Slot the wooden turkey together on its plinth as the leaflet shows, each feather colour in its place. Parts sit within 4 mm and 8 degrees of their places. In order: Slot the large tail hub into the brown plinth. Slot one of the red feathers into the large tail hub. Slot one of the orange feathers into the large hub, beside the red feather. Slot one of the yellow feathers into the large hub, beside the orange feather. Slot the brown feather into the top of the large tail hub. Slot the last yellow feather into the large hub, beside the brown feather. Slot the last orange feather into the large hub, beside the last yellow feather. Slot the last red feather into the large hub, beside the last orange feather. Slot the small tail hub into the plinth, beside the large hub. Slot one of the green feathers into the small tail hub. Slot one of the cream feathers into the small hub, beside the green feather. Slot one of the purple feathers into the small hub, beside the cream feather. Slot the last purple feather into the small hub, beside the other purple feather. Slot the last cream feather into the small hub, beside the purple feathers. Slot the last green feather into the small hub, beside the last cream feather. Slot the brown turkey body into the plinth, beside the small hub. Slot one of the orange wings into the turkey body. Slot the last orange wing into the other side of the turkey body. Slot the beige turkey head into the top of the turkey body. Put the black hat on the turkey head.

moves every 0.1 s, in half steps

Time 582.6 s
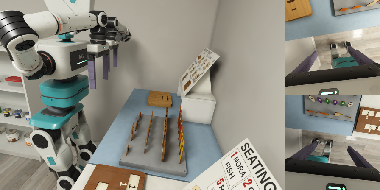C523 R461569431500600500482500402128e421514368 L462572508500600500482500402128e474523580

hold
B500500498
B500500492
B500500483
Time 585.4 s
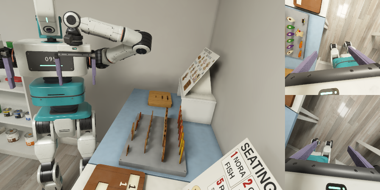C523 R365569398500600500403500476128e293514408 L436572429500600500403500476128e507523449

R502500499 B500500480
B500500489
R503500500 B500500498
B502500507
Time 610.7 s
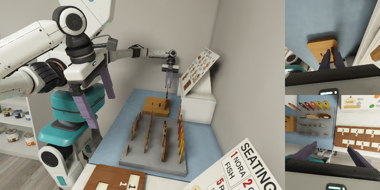C523 R479569366522595521479525406128e410544317 L563612554492587451598500482018e495552572

L502464509504500499500
L502466490509500498500
L502468465512500498500
L499472440513500500500e490482506
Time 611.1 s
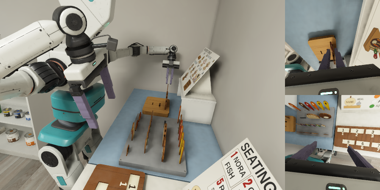C523 R479569366522595521479525406128e410543317 L563604551493589455598499482018e493549573

L500474419514500498500e494480502
L501478405516500497500
L501482402517500499500
L501482402517500499500
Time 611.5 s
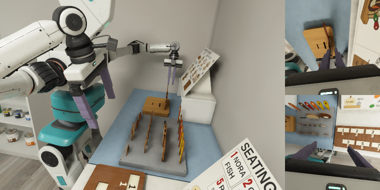C523 R479569366522595521479525406128e410543317 L563599532494594467598500482018e495545572

L504484402517500496500
L507488403520500496500
L511490404525500495500e549464443
L515492406527500495500
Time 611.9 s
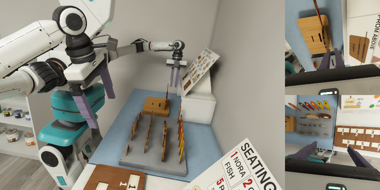C523 R479569366522595521479525405128e410543317 L564597510497599483598500482018e504540562

L518490406530500495500
L516490408530500495500
L512490406527500495500
L508494404525500495500
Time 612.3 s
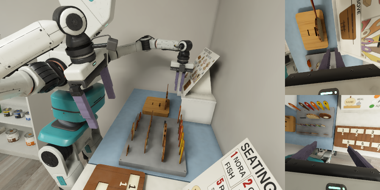C523 R479569366522595520479525405128e410543317 L568594490501600506598500482018e515532540

L504504405522500495500
L503520411520500496500
L503536426520500496500
L503550445517500496500
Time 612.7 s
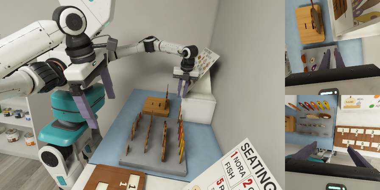C523 R479569366522595520479525405128e410543317 L568598471503597523599501483018e521532516

L501560467513500497500
L500562484509500498500
L502556493
L500548497502500499500
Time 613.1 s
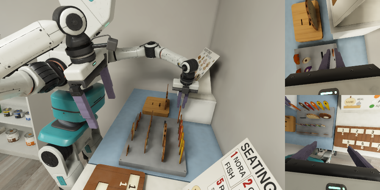C523 R479569366522595521479525405128e410543317 L568611466505595530599501483018e523538507

L500536500
L500524500
L500516500
L500508500
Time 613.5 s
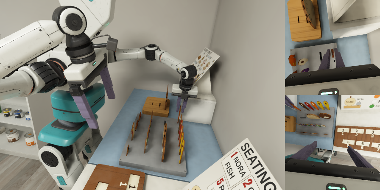C523 R479569366523595521479525406128e410543317 L568617466505595531599500483018e523542506

hold
hold
L500500500500502500482
hold
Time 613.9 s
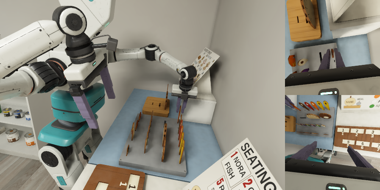C523 R479569366522595521479525406128e410543317 L568618466505595530598500482018e523542507

hold
hold
hold
hold
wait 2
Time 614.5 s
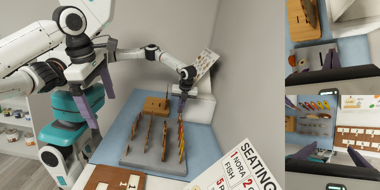C523 R479569366522595521479525406128e410543317 L568618466505595530598500482003e523542507

L500482500
L501466502
L500464506497500500500
L496474514494500500500e496476527
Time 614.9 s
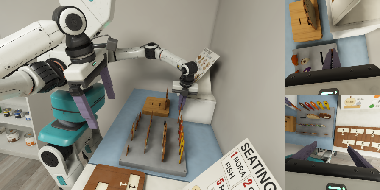C523 R479569366523595521479525406128e410543317 L568612466505595530598500482003e523539508

L489478533488500502500
L484482553483498504500
L481480571475498505500
L477478585471500506500
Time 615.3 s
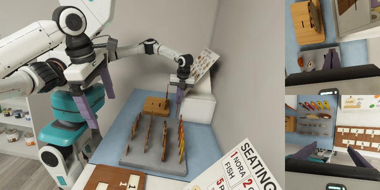C523 R479569366522595521479526406128e410543317 L565608477504598517599499483003e520535527

L475476589467500507500
L478474589467500507500
L484466587467500507500
L487458584467500507500
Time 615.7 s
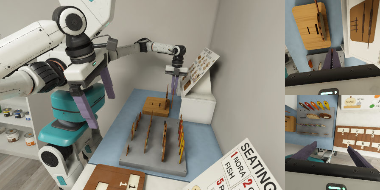C523 R479569366523595521479526406128e410543317 L561601496499600491599499483003e509538555

L493450582467500507500
L500446581470500507500
L506452584475500505500
L509462589483500504500
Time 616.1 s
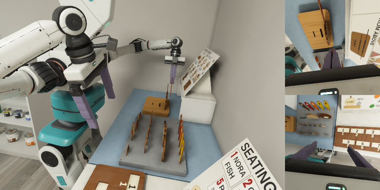C523 R479569366523595521479526406128e410543317 L561590515495595469599500483003e498542568

L510478596490500503500e483498514
L508494600494500502500
L504504598497500500500
L503514594499500498500
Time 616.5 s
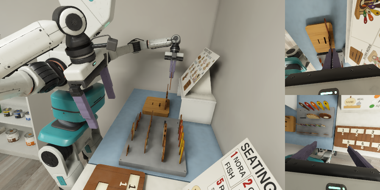C523 R479569366523595521479525406128e410543317 L563587536493592462598500483003e494543571

L501520582498500501500
L500522565498500501500
L499526543497500500500
L497528524496500501500
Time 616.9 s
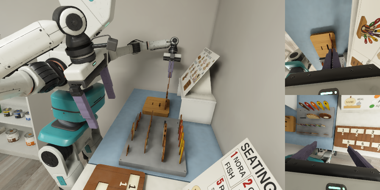C523 R479569366523595521479525406128e410543317 L563592551493591459598500483003e494545572

L498524504496500501500
L498520488496500501500
L497514487
L498510491
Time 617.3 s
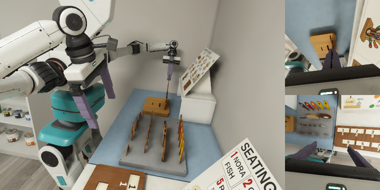C523 R479569366522595521479525406128e410543317 L562597550492590457598500482003e493547573

hold
L500502497
hold
hold
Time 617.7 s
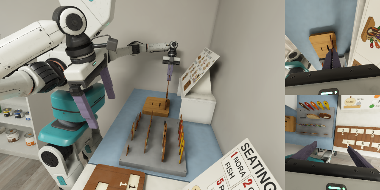C523 R479569366522595521479525406128e410543317 L562598549492590457598500483003e493547573

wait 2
L499502498
L499504496500502497500
L498506494
L498508494500500500500
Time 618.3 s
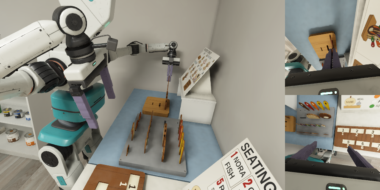C523 R479569366522595521479525406128e410543317 L562599548493590457598499482003e492547574

L499508493
L499508493
L498508491
L498508491
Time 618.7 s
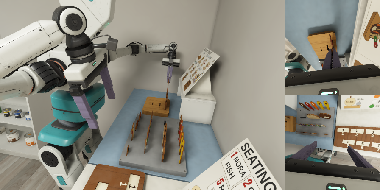C523 R479569366522595521479525406128e410543317 L561600547493590457598499482003e492548574

L499508493
L499508493
L498508491
L498508491
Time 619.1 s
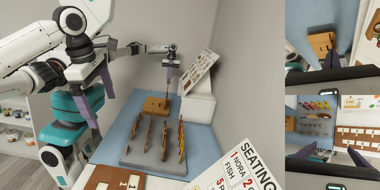C523 R479569366522595521479525406128e410543317 L561602545493590457598499482003e491548575

L499506493
hold
hold
hold
L500502500500500500515
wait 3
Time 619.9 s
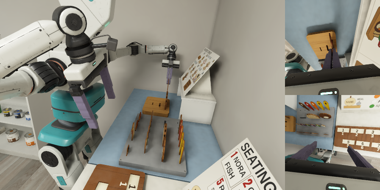C523 R479569366523595521479525406128e410543317 L561603545493590457598499482006e491549575

hold
hold
L500498500
L501484507
L503466516
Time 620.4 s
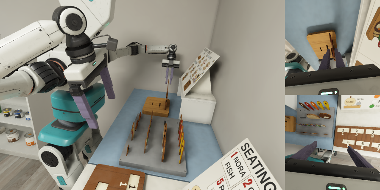C523 R479569366522595521479525406128e410543317 L561602545493590457598499482018e491548575

L503456513
L503454500
L501464476e506484495
L499476449e500484497
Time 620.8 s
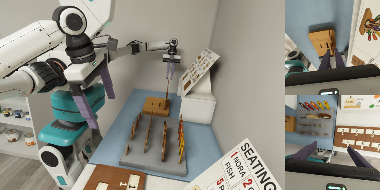C523 R479569366523595521479525406128e410543317 L561593545493590457598499482018e492545573

L497488422
L495498405
L495506395500500500500
L494510393
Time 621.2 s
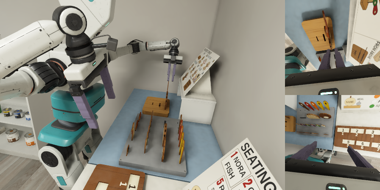C523 R479569366522595521479525406128e410543317 L560592525493590458598499482018e494544572

L494512393
L494512393
L495512395500500500500
L496512393e534488466
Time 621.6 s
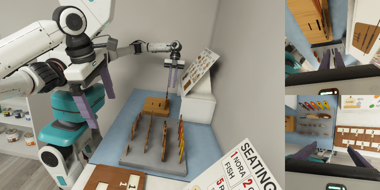C523 R479569366522595521479525406128e410543317 L559594501493591458598500482018e499544567

L498506392
L499500393
L502494394
L505488394500500500500
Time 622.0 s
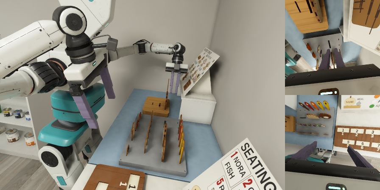C523 R479569366522595521479525405128e410543317 L558595477493591458598500482018e508541556

L505486394e540480432
L505488394e536478428
L503496395
L500506395500498497500
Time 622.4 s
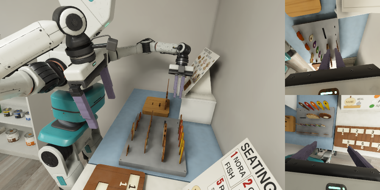C523 R479569366522595521479525406128e410543317 L559593454492591459598500482018e517537540

L499514393
L498520395
L496524396500500500500
L496526396
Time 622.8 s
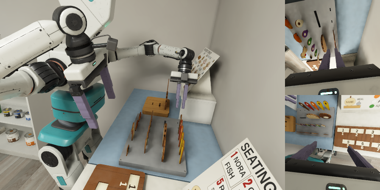C523 R479569366522595521479525405128e410543317 L558597431493591460598500482018e522538521

L496530396
L496530399
L495530407
L496528417
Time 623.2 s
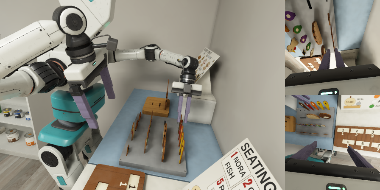C523 R479569366522595521479525405128e410543317 L557603409492591460598500482018e523542500

L499526433
L499522449
L500526469
L501532486
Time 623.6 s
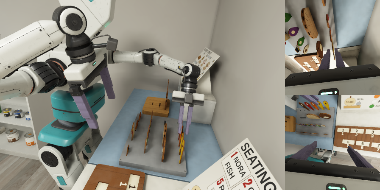C523 R479569366522595521479525405128e410543317 L556609397493591460598500482018e520546487

L500534497
L500530500
L501520502
L500512500
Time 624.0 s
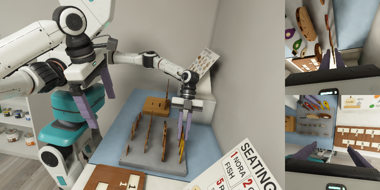C523 R479569366522595521479525406128e410543317 L556615396493591460598500482018e520550487

L500506500
hold
hold
L502500499
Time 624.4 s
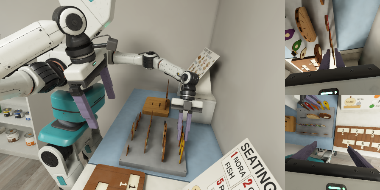C523 R479569366522595521479525406128e410543317 L556616396493591459598500482018e520550487

L503500497500500500482
hold
hold
hold
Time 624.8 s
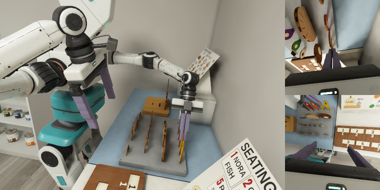C523 R479569366522595521479525406128e410543317 L556616396493591459598500482003e520550487

hold
hold
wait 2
L502482499
L500466500e499474498
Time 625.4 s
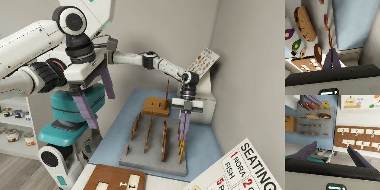C523 R479569366522595521479525406128e410543317 L556615396493591459598500482003e520550486

L498462504
L496468514497500500500
L490468532493500501500
L486460551490500503500
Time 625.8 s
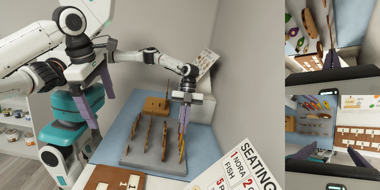C523 R479569366522595521479525406128e410543317 L555607399494590457598499483003e522544493

L481452571488500505500
L479450583488500505500
L480450588490502503500
L480452591490502503500
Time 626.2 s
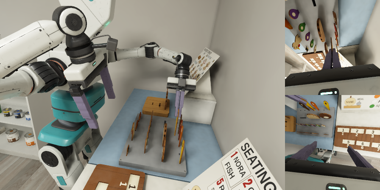C523 R479569366523595521479526406128e410543317 L552596417492586449599499483003e523540518

L481454592490502503500
L483458595491502505500
L489462596493502504500
L493468597493500504500e461502588
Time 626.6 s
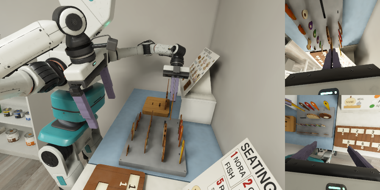C523 R479569366523595521479526406128e410543317 L548587437491582443599499483003e517540540

L500476599493500504500
L508484603494502502500
L515494605496502501500
L518500602497500503500
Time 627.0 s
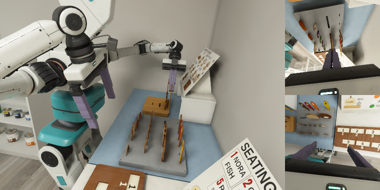C523 R479569366523595521479526406128e410543317 L550583460490578439599499483003e508543557

L518500602497500503500
L520498604e465508540
L518496602497502500500e464504535
L515494602496502501500e472506529
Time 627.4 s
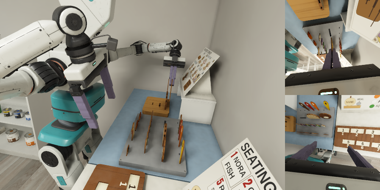C523 R479569366523595521479525406128e410544317 L554582482489576436598499482003e500545566

L514494603e474508525
L512494605498500501500e476502521
L511492603498500501500
L510490602496500501500
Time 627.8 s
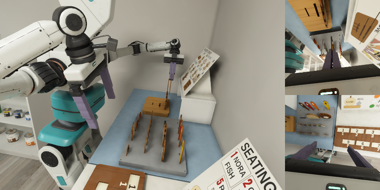C523 R479569366523595521479525406128e410544317 L557581505488574434598500482003e495547571

L508494600496500501500
L509496597496500501500
L507500589
L505504574498500501500
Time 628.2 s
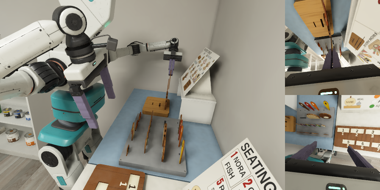C523 R479569366523595521479525406128e410543317 L559580527488572431598500482003e494548572

L504510554496500501500
L503516537496500501500
L501520517
L500522500500500500500
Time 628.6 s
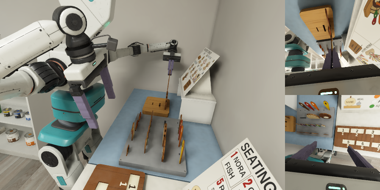C523 R479569366523595521479525406128e410543317 L560583536487570429598500482003e495549572

L499518493
L499512496
L500506497
hold
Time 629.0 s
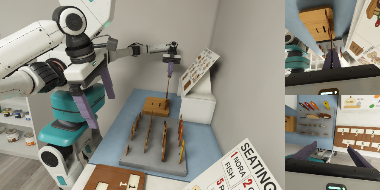C523 R479569366522595521479525406128e410543317 L559586534488570429598500482003e494550572

L500500500
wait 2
L500502500
L499504498
L499506498498502501500
